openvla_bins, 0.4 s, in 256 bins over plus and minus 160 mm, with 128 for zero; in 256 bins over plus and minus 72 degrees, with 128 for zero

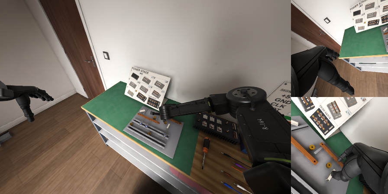R 137 152 681, 3 76 65, 39 -60 69, 18, tips 12 18 104, 13 61 105, 5 37 62, -8 33 56, -18 33 50. L -376 39 350, 0 76 65, 13 64 -75, 81, tips 13 10 103, 18 -89 104, 3 -90 105, -11 -90 102, -24 -88 86. Base. Camera 661, 0 -76 -65

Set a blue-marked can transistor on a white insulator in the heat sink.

59 122 134 128 105 110 57 128 128 128 128 128 128 128 128 128 128 128 128 128 128 128 128 128 128 128 128 128 255 128 128 128 128 128 128 128 128 128 128 128 128 128 128 128 128 128 128
